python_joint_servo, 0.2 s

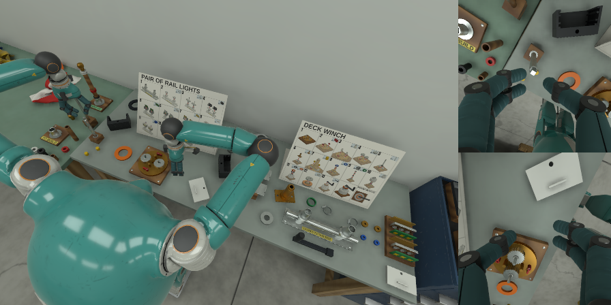R joints 104 43 -75 121 -84 87 80, 335 -25 140, 2 -1 -100, -94 -35 -2, 48, tips 0 -33 145, 12 32 147, -12 32 147. L joints 96 109 -80 111 -73 87 -38, 367 455 197, 0 0 -100, 50 -87 0, 21, tips 0 20 145, 12 -19 147, -12 -19 147. Torso joints 467. Base. Camera -61 -318 954, 54 14 -83, 36 -93 9
right.servo_j([1.821, 0.749, -1.309, 2.109, -1.459, 1.517, 1.388])
right.gripper.move(0.048)
right.move_thumb(0.000, -0.033, 0.145)
right.move_index(0.012, 0.032, 0.147)
right.move_middle(-0.012, 0.032, 0.147)
left.servo_j([1.677, 1.910, -1.400, 1.936, -1.270, 1.520, -0.659])
left.gripper.move(0.021)
left.move_thumb(0.000, 0.020, 0.145)
left.move_index(0.012, -0.019, 0.147)
left.move_middle(-0.012, -0.019, 0.147)
torso.move(0.467)
base.move(0.000, 0.000, 0.000)

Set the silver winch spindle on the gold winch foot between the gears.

right.servo_j([1.810, 0.937, -1.266, 2.228, -1.401, 1.528, 1.170])
right.gripper.move(0.049)
right.move_thumb(0.000, -0.033, 0.146)
left.servo_j([1.677, 1.910, -1.400, 1.938, -1.271, 1.520, -0.657])
left.gripper.move(0.024)
left.move_thumb(0.000, 0.021, 0.146)
left.move_index(0.012, -0.020, 0.147)
left.move_middle(-0.012, -0.020, 0.147)
